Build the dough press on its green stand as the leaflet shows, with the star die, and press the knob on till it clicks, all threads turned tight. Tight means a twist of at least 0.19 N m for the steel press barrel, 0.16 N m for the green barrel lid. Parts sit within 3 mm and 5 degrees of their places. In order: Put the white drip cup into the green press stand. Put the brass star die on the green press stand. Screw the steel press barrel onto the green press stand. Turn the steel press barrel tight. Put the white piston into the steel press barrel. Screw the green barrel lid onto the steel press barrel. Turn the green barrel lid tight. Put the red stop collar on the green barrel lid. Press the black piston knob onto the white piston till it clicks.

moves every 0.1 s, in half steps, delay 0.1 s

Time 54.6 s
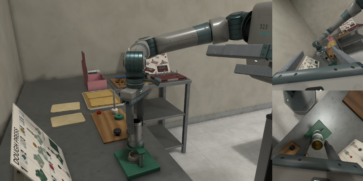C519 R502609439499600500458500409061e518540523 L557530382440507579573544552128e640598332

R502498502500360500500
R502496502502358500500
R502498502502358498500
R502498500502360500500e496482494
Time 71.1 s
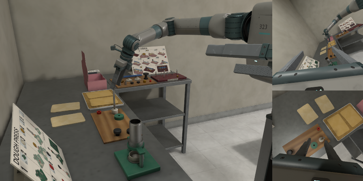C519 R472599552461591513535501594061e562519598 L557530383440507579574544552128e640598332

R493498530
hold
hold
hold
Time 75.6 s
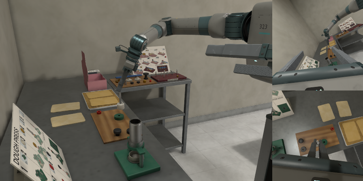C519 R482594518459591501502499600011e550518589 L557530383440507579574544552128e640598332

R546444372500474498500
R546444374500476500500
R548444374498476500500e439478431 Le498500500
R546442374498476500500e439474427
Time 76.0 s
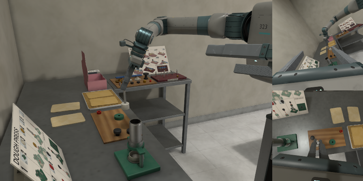C519 R488587500460592497490499599011e543517582 L557530382440507579573544552128e640598332

R548442372498476500500e438472419
R546442372500476502500e436472409
R548442372500476502500e438470403
R546444374500474502500e444466403
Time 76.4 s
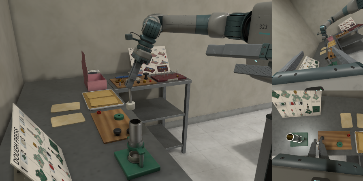C519 R496576476461591490474500597011e530511565 L557529382440507579573544552128e640598333

R548448372498474502500
R546452374498474502500
R546462376498474502500
R539480394498474502500
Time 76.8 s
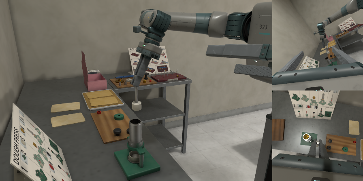C519 R503568455462591484461500592011e522506548 L557530382440507579574544552128e640598332

R529506425498478502500
R518518459498484502500
R511516484
hold
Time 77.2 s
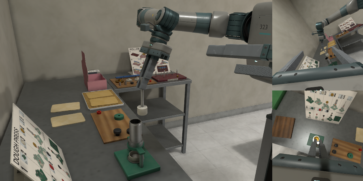C519 R508569442463591479450500587011e519507541 L557530382440507579573544552128e640598332

hold
hold
hold
hold
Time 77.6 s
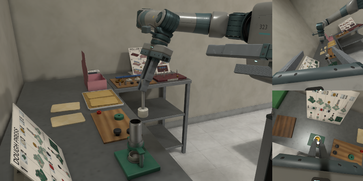C519 R508570442463590478449500586011e519507540 L557530382440507579573544552128e640598332

hold
R500498504
R500498506
hold
hold
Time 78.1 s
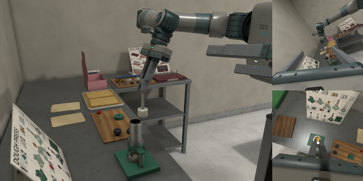C519 R508570443463591479449500586011e520507541 L557530382440507579573544552128e640598332

hold
hold
R486502489
R471504481
R461506476
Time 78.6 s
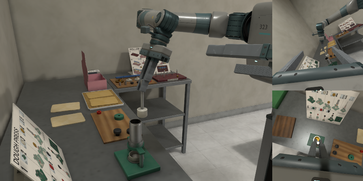C519 R506570441463591479449500586011e519508540 L557530382440507579573544552128e640598332

R463506478500500502500
R477508487
R490512494500500502500
R498516500
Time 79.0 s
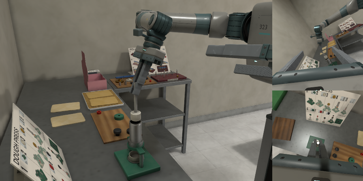C519 R501572438463590479449499586011e518509537 L557530382440507579573544552128e640598332

R502520500
R502536502
R502552502
R502566502
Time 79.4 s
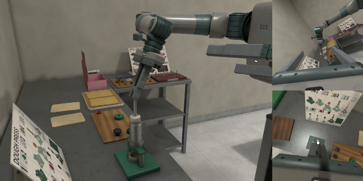C519 R500576438463590479449499586011e518511537 L557530382440507579573544552128e640598332

R502570502
R504574502e498538492
R504570502 Le498500502
R502554502
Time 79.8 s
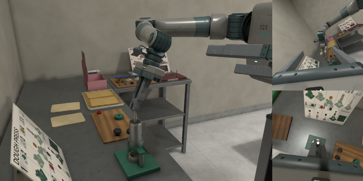C519 R501590438463590479449499586011e518519537 L557530382440507579574543552128e639599332

R502532500
hold
R502504502
R502500502
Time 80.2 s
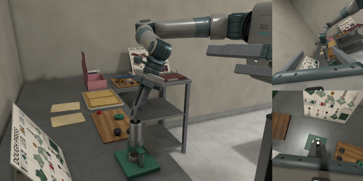C519 R501595438463590479449499586011e518521536 L557530382440507579573544552128e640598332

hold
hold
R502500502500500500540
R502500502500500500540
R500500500500500500540
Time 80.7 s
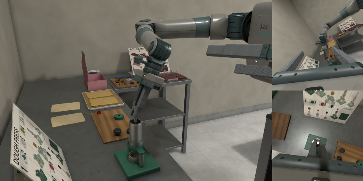C519 R501595438463590479449500586038e518521537 L557530382440507579573544552128e640598332

R502498500500500500515
R502498500
hold
R502484502
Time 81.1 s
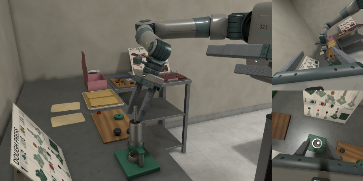C519 R501595438463590479449500586067e518521537 L557530382440507579573544552128e640598332

R502464502
R502430502500502500500
R502398500500504498500
R513404523500508494500
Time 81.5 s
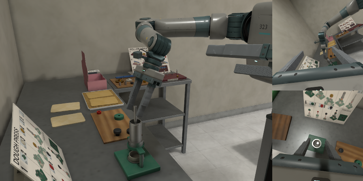C519 R500586439463590479450500587067e518516537 L557530382440507579573544552128e640598332

R529444559501514488500
R546500598501518484500
R551536620501520484500
R544556630501520484500
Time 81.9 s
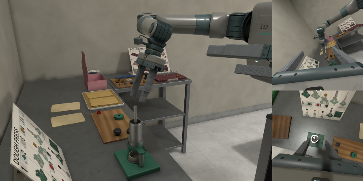C519 R506581451468593482458503591067e522513548 L557530382440507579573544552128e640598332

R530564631503520484500
R512568629503522484500
R494570626505522484500
R478570625505522484500
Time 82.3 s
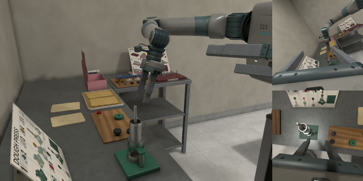C519 R509592472474596486470505595067e531519566 L557530382440507579573544552128e640598332

R466572625505520484500
R456570622505520486500
R451570618505520486500
R447568616505522488500
